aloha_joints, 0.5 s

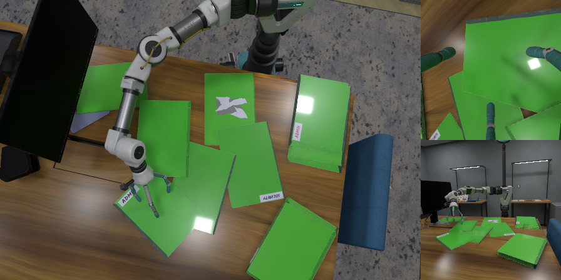R joints 110 60 -126 45 -45 49 -43, 781 -586 138, 56 13 -82, -80 -18 -57, 125, tips 0 -69 200, 60 34 200, -60 34 200. Torso joints 259. Base. Camera 867 -378 1418, -25 3 -97, 8 100 1
[1.927, 1.047, -2.202, 0.792, -0.783, 0.859, -0.749, 0.71, 0.000, -0.069, 0.200, 0.060, 0.034, 0.200, -0.060, 0.034, 0.200, 0.259, 0.000, 0.000, 0.000]

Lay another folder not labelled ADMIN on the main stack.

[1.912, 1.045, -2.195, 0.773, -0.765, 0.864, -0.767, 0.72, 0.000, -0.069, 0.200, 0.060, 0.034, 0.200, -0.060, 0.034, 0.200, 0.259, 0.057, 0.129, -0.181]
